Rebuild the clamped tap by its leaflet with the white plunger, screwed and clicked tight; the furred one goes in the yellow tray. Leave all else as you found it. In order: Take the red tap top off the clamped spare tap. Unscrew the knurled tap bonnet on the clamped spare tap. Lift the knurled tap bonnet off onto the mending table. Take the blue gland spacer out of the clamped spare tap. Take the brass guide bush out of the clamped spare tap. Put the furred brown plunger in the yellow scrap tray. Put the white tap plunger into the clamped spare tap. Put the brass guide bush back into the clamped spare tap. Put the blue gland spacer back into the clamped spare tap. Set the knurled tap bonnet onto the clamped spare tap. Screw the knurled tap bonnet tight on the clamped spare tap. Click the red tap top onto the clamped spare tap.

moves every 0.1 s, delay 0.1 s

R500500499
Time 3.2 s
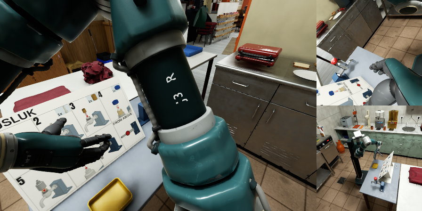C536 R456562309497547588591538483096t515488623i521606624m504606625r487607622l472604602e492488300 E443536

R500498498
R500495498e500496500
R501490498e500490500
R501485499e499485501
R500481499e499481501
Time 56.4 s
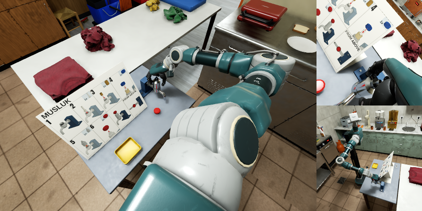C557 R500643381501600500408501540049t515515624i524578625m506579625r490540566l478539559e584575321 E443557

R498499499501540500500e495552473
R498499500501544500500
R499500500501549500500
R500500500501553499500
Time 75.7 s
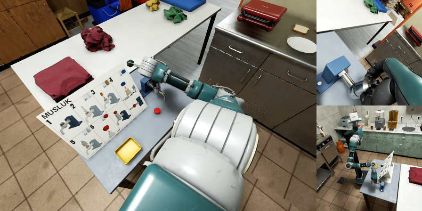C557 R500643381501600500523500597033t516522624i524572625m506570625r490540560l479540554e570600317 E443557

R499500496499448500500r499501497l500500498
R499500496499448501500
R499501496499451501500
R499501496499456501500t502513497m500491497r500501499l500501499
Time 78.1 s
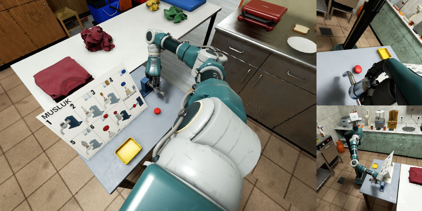C557 R499642381500600500496500400033t516522624i523571625m506570625r490543556l478541551e545581343 E443557

R500498498500500500500
hold
R501497498t501517496i499492498m500493498
R501494498t501518496i499491498m500492498
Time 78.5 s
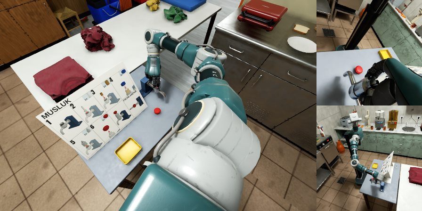C557 R499642381500600500496500400033t516522624i523571625m506570625r490543556l478541551e545580343 E443557

R501491498500502500500
R501485498500508500500
R500480498501514500500
R500477497501517500500
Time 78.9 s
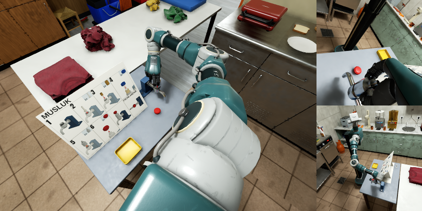C557 R499637381500600500489500401033t516522624i524571625m506570626r490543556l478541551e548577343 E443557

R501476497500518500500
R501477498500519500500
R500481498500522501500
R500489498501531501500e527468495
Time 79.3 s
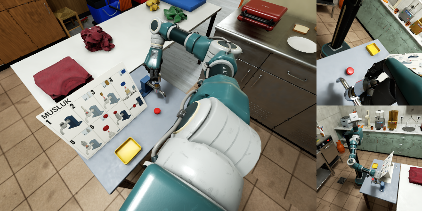C557 R499628380501600500462500407033t516522624i524571625m506570626r490543556l478541551e556570342 E443557

R501495497501538500500e528445496
R501498498500528500500e516454498
hold
R500499499500502501500
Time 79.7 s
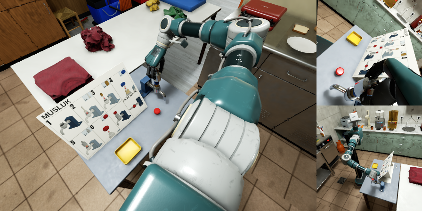C557 R499627381501600500428501431033t516522624i524571625m506570626r490543556l478541551e563554341 E443557

hold
R501499498
hold
hold
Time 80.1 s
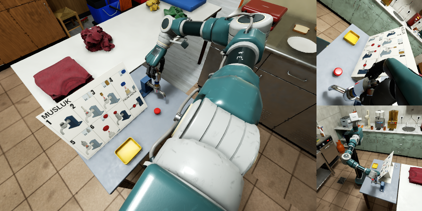C557 R499627381501600500428500431033t516522624i524571625m506570626r490543556l478541551e564553341 E443557

hold
hold
Rt500518496m500492497
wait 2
R500498497
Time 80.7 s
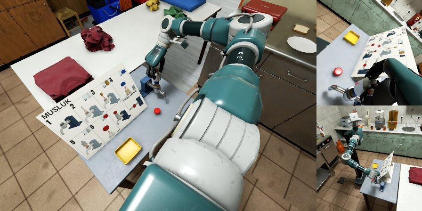C557 R499627381501600500428500431033t515522624i524571625m506570625r490543556l478541551e564554341 E443557

hold
hold
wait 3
R500498499
hold
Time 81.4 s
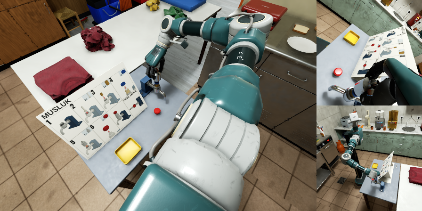C557 R499627381501600500428500431033t515522624i524571625m506570625r490543556l478541551e564554341 E443557

hold
hold
R510499504501501500500
R520499510501503500500
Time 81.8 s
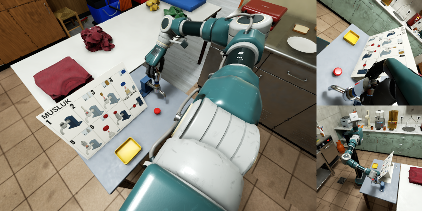C557 R500627381501600500427501431033t515522624i524571625m506570625r490543556l478541551e564553341 E443557

R529498517500504500500
R533500520500505500500
R534512521500506500500
R530526519500507500500
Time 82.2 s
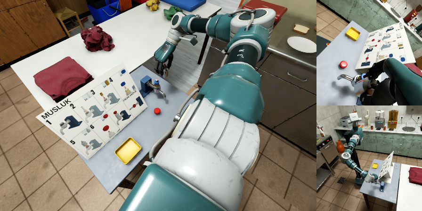C557 R513629391500600500422500437033t515522624i524571625m506570625r490543556l478541551e564552341 E443557

R519542510500506500500
R507549502501505500500
R501549497501504499500
R500543497501504499500
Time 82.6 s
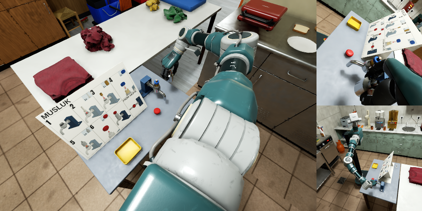C557 R518649394500600500417500443033t515522624i524571625m506570625r490543556l478541551e561569340 E443557

R500534497501503500500
R500526497
R500513498500501500500
R500503498
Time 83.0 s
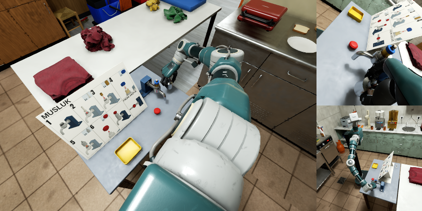C557 R518661394500600500416500446033t515522624i524571625m506570625r490543556l478541551e556578339 E443557

hold
hold
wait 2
R500498498501500500500
Re498511496
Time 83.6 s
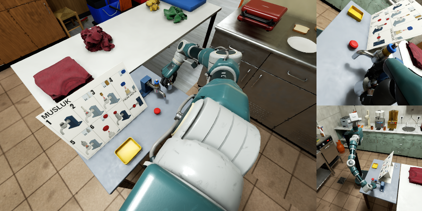C557 R518661394500600500416500446033t515522624i524571625m506570625r490543556l478541551e556578339 E443557

Rt502518496e497518494
Re495519494
Re493517495
Re492517495
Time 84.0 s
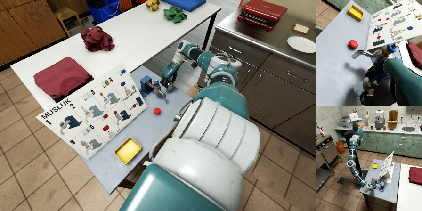C557 R518661394500600500416500446033t516522624i524571625m506570625r490543556l478541551e556585336 E443557

Re491517495
R500498498e490517496
Re488516496
Re487515496
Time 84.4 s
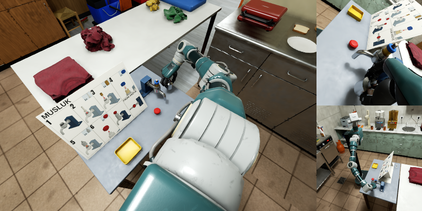C557 R518661394500600500416500446033t516522624i524571625m506570625r490543556l478541551e553592334 E443557

Re486514497
Re486512498
hold
hold
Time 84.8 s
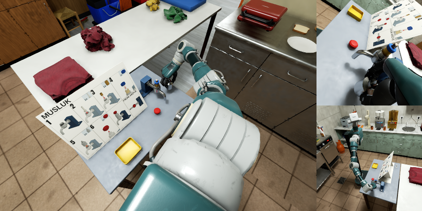C557 R518661394500600500416500446033t516522624i524571625m506570625r490543556l478541551e550597332 E443557

hold
R500500498500507500500
R500503497500514500500
R500506496501518500500
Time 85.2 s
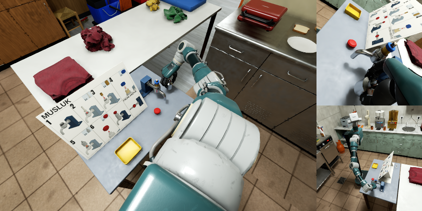C557 R518662394500600500412500452033t516522624i524571625m506570625r490543556l478541551e550598331 E443557

R500506497501519500500
R500508498500520500500
R500508499500520500500
R500509498501519500500
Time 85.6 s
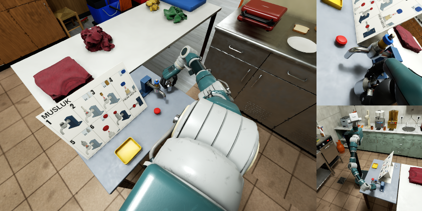C557 R518665394500600500402500479033t516522624i524571625m506570625r490543556l478541551e555603325 E443557

R500508498501519500500
R500507498501519500500
R500507498501518500500
R500506498501511501500
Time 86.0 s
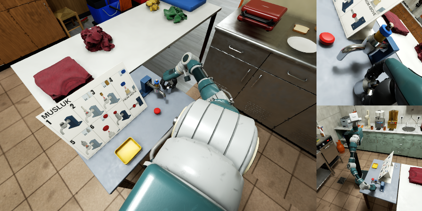C557 R518670394501600500401501510033t516522624i524571625m506570625r490543556l478541551e558609316 E443557

R500504498
R500502499500500500500
hold
hold
